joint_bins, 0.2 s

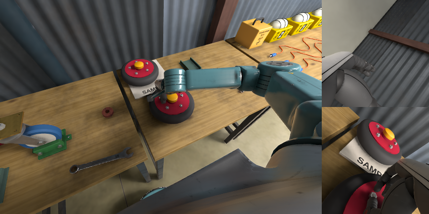R joints 66 48 -80 116 29 -79 79, 498 -202 54, 0 -1 -100, 99 -14 0, 6, tips 18 32 106, 18 62 108, 6 44 73. L joints 33 99 20 133 34 -80 145, 434 438 631, 100 -9 2, -8 -96 -26, 96, tips 15 12 123, 21 -106 124, 4 -106 125. Torso joints 309. Base. Head -25 54. Camera 134 -31 535, 53 -25 -81, -42 -91 0

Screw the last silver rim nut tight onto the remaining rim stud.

136 140 121 125 146 167 86 7 128 130 127 128 127 127 128 128 128 128 128 128 128 128 128 128 255 128 128 128 128 128 128 128 128 128 128 128 128 128 128 128
